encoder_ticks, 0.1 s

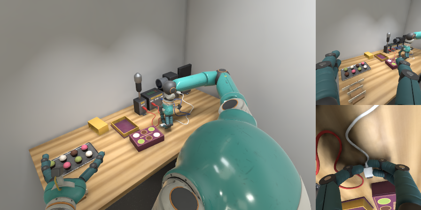R joints 87 84 -56 125 92 -82 -87, 435 -232 6, 6 10 -99, -87 50 0, 12, tips 0 -18 130, 12 6 131, -12 16 130. L joints -53 64 80 144 -4 21 -172, 358 301 257, 77 -63 -7, -64 -77 -8, 126, tips 0 75 145, 12 -74 147, -12 -74 147. Torso joints 386. Base. Camera -73 439 669, 54 -65 -53, -78 -63 -2
3036,3002,1408,3474,3096,1119,1058,12,0,-18,130,12,6,131,-12,16,130,1445,2777,2956,3684,1999,2282,90,126,0,75,145,12,-74,147,-12,-74,147,386,0,0,2048

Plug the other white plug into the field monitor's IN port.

3047,3006,1416,3474,3111,1108,1057,0,0,-12,126,12,0,128,-12,11,128,1445,2777,2956,3684,1999,2282,90,126,0,75,145,12,-74,147,-12,-74,147,386,0,0,2048
